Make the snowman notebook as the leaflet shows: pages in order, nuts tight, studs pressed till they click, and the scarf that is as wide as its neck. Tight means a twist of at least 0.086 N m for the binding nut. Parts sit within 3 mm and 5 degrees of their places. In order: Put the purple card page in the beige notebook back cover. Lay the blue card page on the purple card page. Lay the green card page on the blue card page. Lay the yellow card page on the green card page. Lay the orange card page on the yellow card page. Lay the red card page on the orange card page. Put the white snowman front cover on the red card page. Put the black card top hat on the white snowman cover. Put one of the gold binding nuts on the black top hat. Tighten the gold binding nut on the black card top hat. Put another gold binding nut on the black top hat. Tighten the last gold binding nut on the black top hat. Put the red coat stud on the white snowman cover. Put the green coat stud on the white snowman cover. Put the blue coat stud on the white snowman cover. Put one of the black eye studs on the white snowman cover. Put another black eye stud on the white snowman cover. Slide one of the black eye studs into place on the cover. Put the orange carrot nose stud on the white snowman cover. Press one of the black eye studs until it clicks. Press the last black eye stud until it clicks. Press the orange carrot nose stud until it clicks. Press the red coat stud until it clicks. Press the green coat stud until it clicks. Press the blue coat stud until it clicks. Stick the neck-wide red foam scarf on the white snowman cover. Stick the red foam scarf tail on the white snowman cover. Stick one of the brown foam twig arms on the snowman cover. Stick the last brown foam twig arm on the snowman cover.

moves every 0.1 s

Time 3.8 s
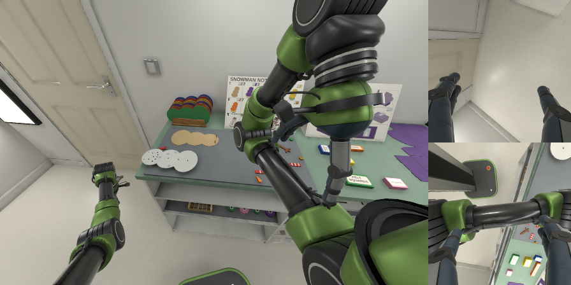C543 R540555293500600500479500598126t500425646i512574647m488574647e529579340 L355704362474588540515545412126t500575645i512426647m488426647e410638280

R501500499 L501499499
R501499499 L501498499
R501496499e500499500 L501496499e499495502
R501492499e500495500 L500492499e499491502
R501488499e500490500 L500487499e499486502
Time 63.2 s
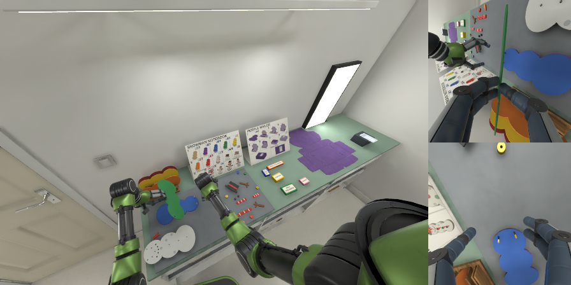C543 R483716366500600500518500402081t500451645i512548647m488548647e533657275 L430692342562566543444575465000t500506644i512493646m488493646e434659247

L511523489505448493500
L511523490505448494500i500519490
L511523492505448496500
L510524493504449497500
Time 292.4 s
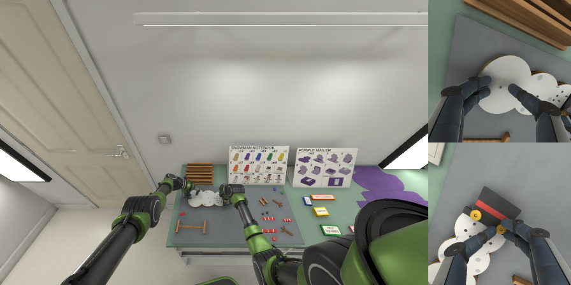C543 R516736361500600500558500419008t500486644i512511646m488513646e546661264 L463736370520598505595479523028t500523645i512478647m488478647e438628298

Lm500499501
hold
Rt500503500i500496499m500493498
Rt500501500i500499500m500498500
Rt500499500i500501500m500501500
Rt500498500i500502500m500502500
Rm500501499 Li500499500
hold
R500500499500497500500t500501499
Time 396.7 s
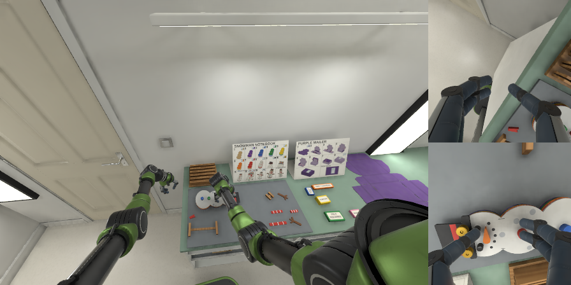C543 R514735363488599500401488491063t500460639i512540641m488540641e536655284 L425726376500600500588500547028t500523645i512478647m488478646e427635290

R501506497
R499500498
R498495499t500496503
R499491500
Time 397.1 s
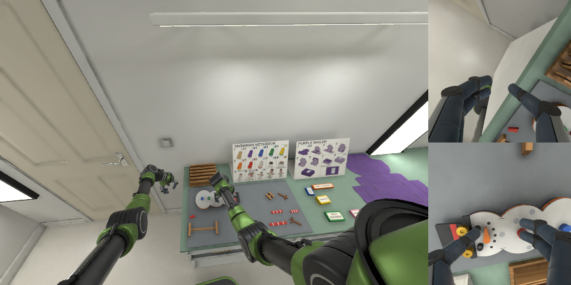C543 R514734362488599499401488491064t500459640i512540641m488540641e536655284 L425726376500600500588500547028t500523645i512478647m488478646e427635290

R499489501t500497502
R493490510t500499500
R486494517t500501499
R486500517t500502498
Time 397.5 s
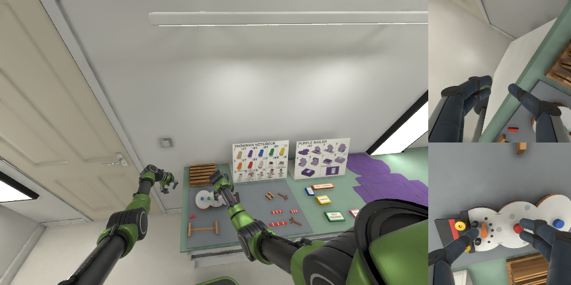C543 R512732364486599499401486491066t500457642i512540641m488540641e535654285 L425726375500600500588500547028t500523645i512478647m488478646e427635289

R491505511
R496509504
R500511499
R501511497
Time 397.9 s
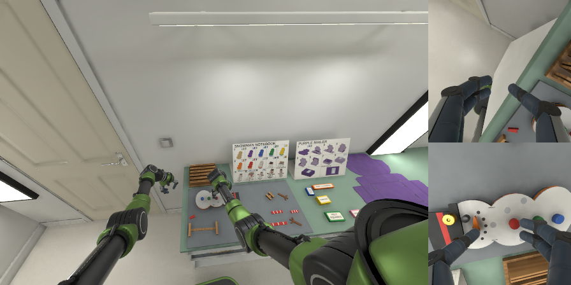C543 R510734367486599499401486491064t500459640i512540641m488540641e533651289 L425726375500600500588500547028t500523645i512478647m488478646e428635289

R501510496
R500510496
hold
R501509497t500498502
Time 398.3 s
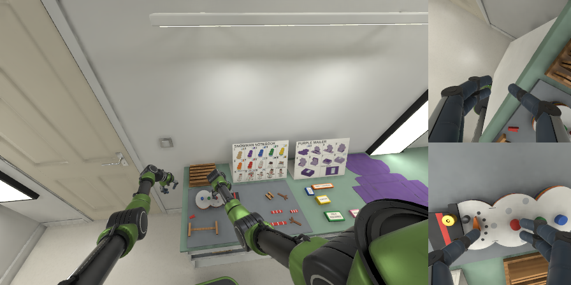C543 R510735368488599500401488491063t500460639i512540641m488540641e532651291 L425726376500600500588500547028t500523645i512478647m488478646e427635290

R503508497
hold
R501507497
Rt500497503
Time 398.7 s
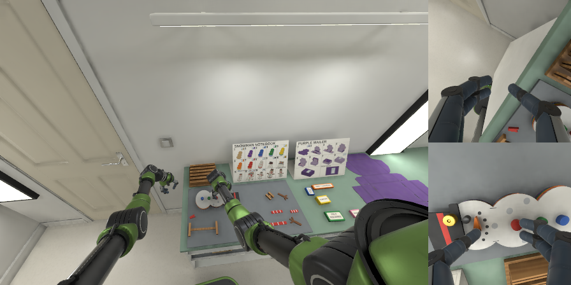C543 R511735368488599500401488491062t500461639i512540641m488540641e532651291 L425726376500600500588500547028t500523645i512478647m488478646e427635290

Rt500496503
hold
Rt500496502
Rt500496502
hold
Rt500496502
hold
Rt500496502
hold
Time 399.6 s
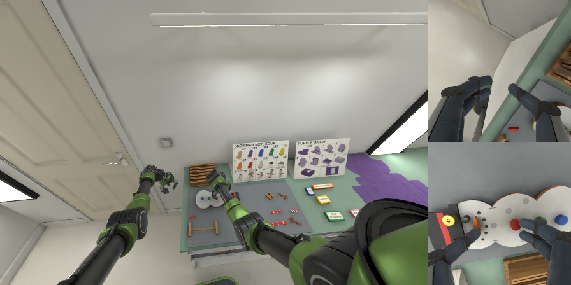C543 R510735368489599500401489492064t500459641i512540641m488540641e532651291 L425726376500600500588500547028t500523645i512478647m488478646e427635290

Rt500495502
hold
Rt500495501
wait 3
R502502498
R501496499
R501492500
R501489499
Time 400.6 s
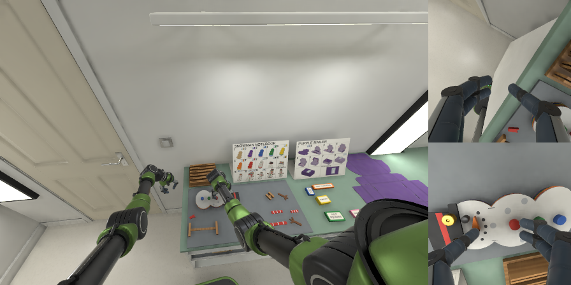C543 R510734367488599499401488491067t500456641i512540641m488540641e532651290 L425726375500600500588500547028t500523645i512478647m488478646e427635289

R498488498500498502500t500499500
R492490496500495501500t500503499
R481493493500489501500
R470495491500483500500t500503499
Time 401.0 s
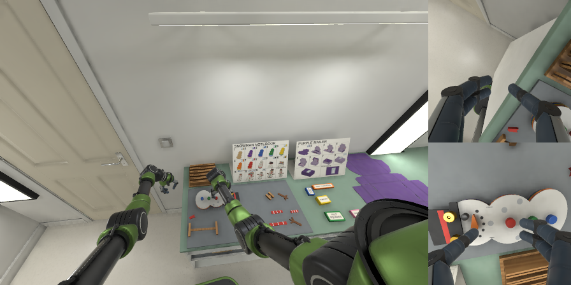C543 R508731367486599498402486487066t500457641i512540641m488540641e532652288 L425726375500600500588500547028t500523645i512478647m488478646e427636289

R462498489500478500500
R460500488500477500500
R466502489500480500500
R476503491500486500500
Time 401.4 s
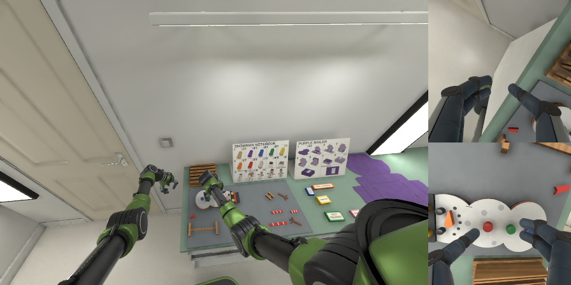C543 R496731363487599495407486465064t500458640i512540641m488540641e529652286 L425726375500600500588500547028t500523645i512478647m488478646e428635289

R487505495
R494507497500496501500
R499509498
R501511497
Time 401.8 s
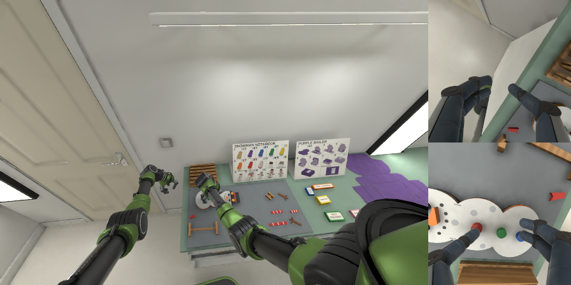C543 R493733362487599494410486459064t500458640i512540641m488540641e527651287 L425726375500600500588500547028t500523645i512478647m488478646e427635289

R502511497
R501511497501500500500
R500511496
hold
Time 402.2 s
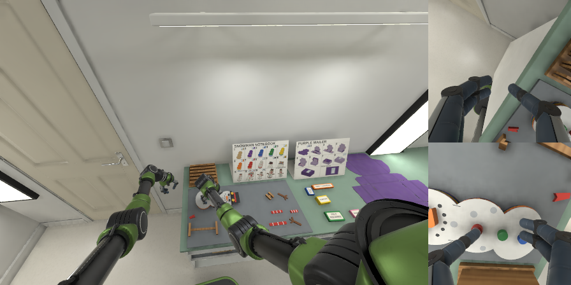C543 R493735363488599496410488458063t500460639i512540641m488540641e526651288 L425726376500600500588500547028t500523645i512478647m488478646e427635290

R501509497
R503508498t500499502
hold
R502506497
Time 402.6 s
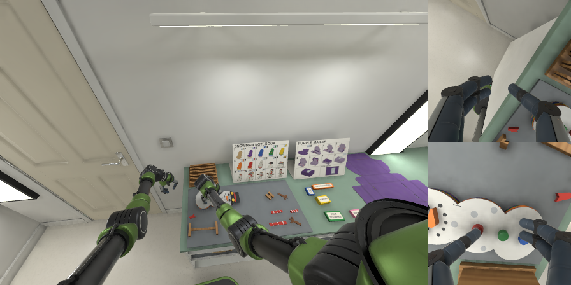C543 R493735363489599496410489458062t500461639i512540641m488540641e526651288 L425726376500600500588500547028t500523645i512478647m488478646e427635290

R500501498t500497503
R499495499t500496503
R499491499t500496502
R498489499t500496501
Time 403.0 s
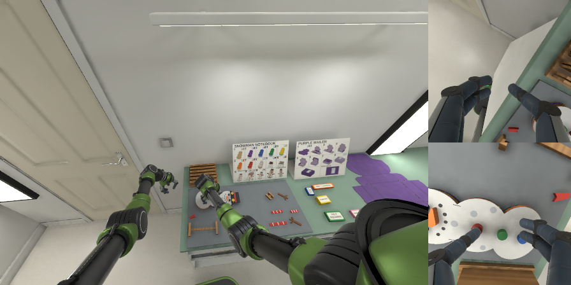C543 R493734363489599495410488458064t500458641i512540641m488540641e527651287 L425726375500600500588500547028t500523645i512478647m488478646e427635290

R488490499t500499500
R477493497t500501499
R467496497
R464498497
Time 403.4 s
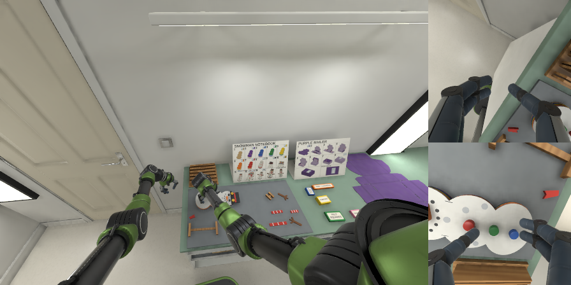C543 R487731362487599495410486458065t500458641i512540641m488540641e524650288 L425726375500600500588500547028t500523645i512478647m488478646e427636289

R472502498t500501499
R484506498
R495509498
R500511497
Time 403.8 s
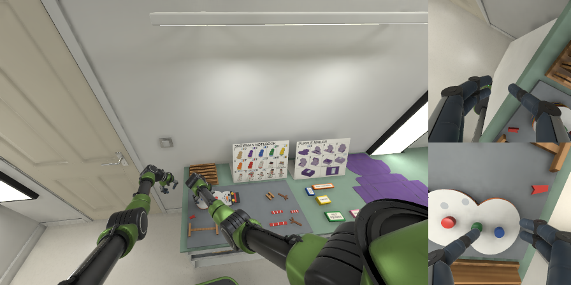C543 R481733362488599494410486458064t500459640i512540641m488540641e520647290 L425726375500600500588500547028t500523645i512478647m488478646e428635289

R502511497
R502510496
R501510496t500499501
hold
